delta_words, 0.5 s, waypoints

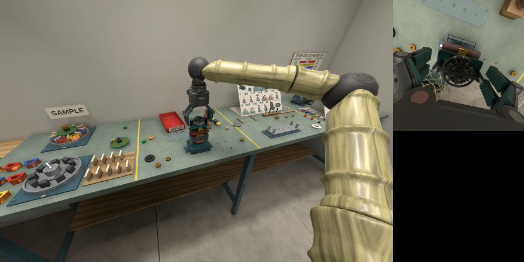R 10 308 567, 0 100 0, 95 0 32, 104. Base. Head -15 33. Camera 478, 0 54 84, 100 0 0

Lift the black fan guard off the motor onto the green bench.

R near 1 tipaway 0 close 23 B500500500 E499500
